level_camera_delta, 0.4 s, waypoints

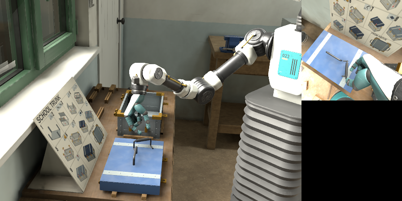R -1 618 1207, 55 75 -36, -82 57 -7, 13, tips 15 27 124, 15 67 126, 6 44 74, -10 40 66, -22 39 60. Base. Camera 765, 2 38 92, 100 -4 0

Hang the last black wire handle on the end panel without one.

R496504507484549484501t500500500i500500500m500500500r500500500l500500500 B500500500
